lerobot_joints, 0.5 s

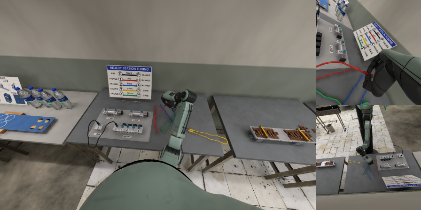R joints 37 27 104 39 -98 -48, 632 -230 183, 22 -1 -98, 87 45 19, 0, tips 23 42 129, 25 66 131, 8 55 75, -14 52 67. Torso joints 670. Base. Head -15 48. Camera 107 -20 799, 65 -17 -74, -26 -97 0
{"j1.pos": 36.6, "j2.pos": 27.3, "j3.pos": 103.8, "j4.pos": 39.3, "j5.pos": -97.6, "j6.pos": -47.8, "grip.pos": 0, "thumb_x.pos": 22.9, "thumb_y.pos": 42.2, "thumb_z.pos": 128.5, "index_x.pos": 25.0, "index_y.pos": 65.7, "index_z.pos": 130.8, "middle_x.pos": 7.9, "middle_y.pos": 54.7, "middle_z.pos": 75.2, "ring_x.pos": -13.9, "ring_y.pos": 51.5, "ring_z.pos": 66.9, "t1.pos": 670.2, "forward.pos": 0.0, "left.pos": 0.0, "turn_left.pos": 0.0, "pan.pos": -14.8, "tilt.pos": 47.9}

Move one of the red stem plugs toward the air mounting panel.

{"j1.pos": 34.7, "j2.pos": 31.2, "j3.pos": 75.3, "j4.pos": 43.1, "j5.pos": -93.7, "j6.pos": -78.4, "grip.pos": 0, "thumb_x.pos": 26.2, "thumb_y.pos": 65.1, "thumb_z.pos": 115.6, "index_x.pos": 29.8, "index_y.pos": 43.6, "index_z.pos": 113.8, "middle_x.pos": 8.0, "middle_y.pos": 54.6, "middle_z.pos": 75.2, "ring_x.pos": -13.9, "ring_y.pos": 52.1, "ring_z.pos": 66.1, "t1.pos": 670.2, "forward.pos": 0.1, "left.pos": 0.0, "turn_left.pos": 0.0, "pan.pos": -14.8, "tilt.pos": 47.9}
